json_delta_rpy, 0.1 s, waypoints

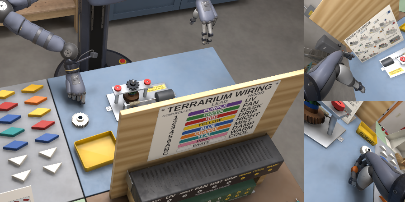R 512 -310 -1, 0 0 -100, 100 -8 0, 8, tips 19 31 106, 18 63 108, 6 45 63, -10 43 56, -22 42 51. L 590 164 333, 0 0 -100, -100 0 0, 96, tips 15 12 123, 23 -106 124, 6 -106 125, -10 -41 67, -21 -39 60. Camera 1674 -745 1571, -52 36 -78, 43 89 13

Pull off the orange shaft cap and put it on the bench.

{"right": {"position": {"x": -0.3, "y": 0.2, "z": -0.6}, "rotation": {"roll": 0.8, "pitch": 0.4, "yaw": 0.0}, "grip": 0.00, "thumb": {"thumb_x": -0.1, "thumb_y": 3.0, "thumb_z": -1.8}, "index": {"index_x": 1.1, "index_y": -6.2, "index_z": -3.6}, "middle": {"middle_x": 0.0, "middle_y": -0.7, "middle_z": -0.2}, "ring": {"ring_x": -0.2, "ring_y": 0.3, "ring_z": -0.2}, "little": {"little_x": 0.7, "little_y": -0.8, "little_z": 0.4}}, "left": {"position": {"x": 0.2, "y": -0.2, "z": -0.2}, "thumb": {"thumb_x": -0.1, "thumb_y": -0.3, "thumb_z": 0.1}, "index": {"index_x": -0.6, "index_y": -0.1, "index_z": 0.0}, "middle": {"middle_x": -0.5, "middle_y": 0.0, "middle_z": 0.0}, "ring": {"ring_x": -0.1, "ring_y": 0.8, "ring_z": -0.3}, "little": {"little_x": 0.5, "little_y": 0.1, "little_z": -0.3}}}
